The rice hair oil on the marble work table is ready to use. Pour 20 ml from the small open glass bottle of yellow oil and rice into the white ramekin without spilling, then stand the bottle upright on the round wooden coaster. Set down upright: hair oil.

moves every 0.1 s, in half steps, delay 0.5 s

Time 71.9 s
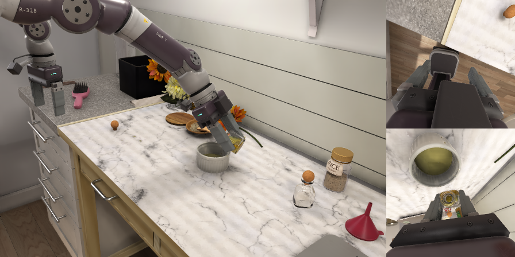C525 R532594437558579482551481584041e443516419 L399596478499600500579501439094e359483463

hold
hold
hold
hold
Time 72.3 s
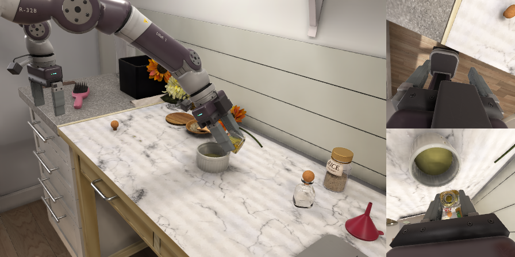C525 R532594437558579482551481584041e443516419 L399596478499600500579501439094e359483463

R496496499502504500500
R495496497506508501500
R493496496511516504500
R491494496517522508500
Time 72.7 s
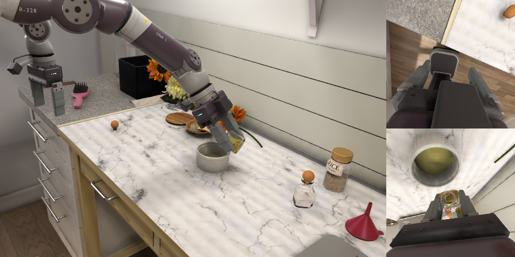C525 R532594437558579482551481584041e443516419 L399596478499600500579501439094e359483463

R489494496521526508500
R489494494521530507500
R489494494521532507500
R487494495523532509500
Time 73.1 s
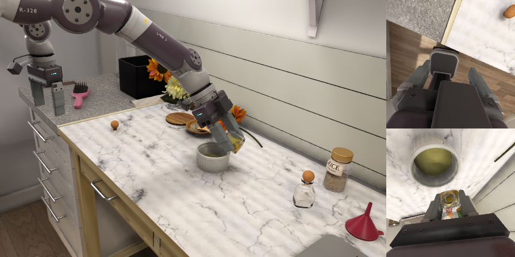C525 R532594436557580482554480582041e444515419 L399596478499600500579501439094e359483463

R486492497523530509500
R486494497521530508500
R486492497521530508500
R484492497521532508500
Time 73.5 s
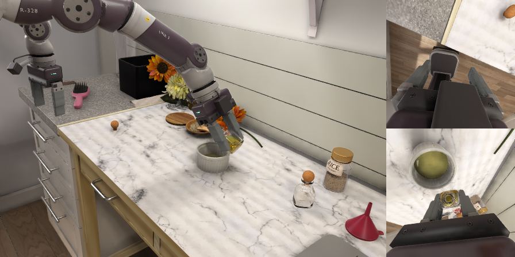C525 R530593435548586484572472564041e445515417 L399596478499600500579501439094e359483463

R484492499520532510500
R484494501522530511500
R483494505522528511500
R481492510522528511500
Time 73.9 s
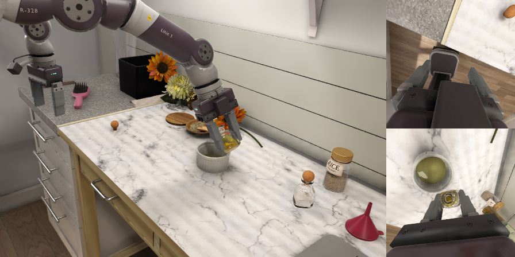C525 R528593435539591489586469541041e446514415 L399596478499600500579501439094e359483463

R477492520524528511500
R474492527526526512500
R471492541526524512500
R468494555528524512500
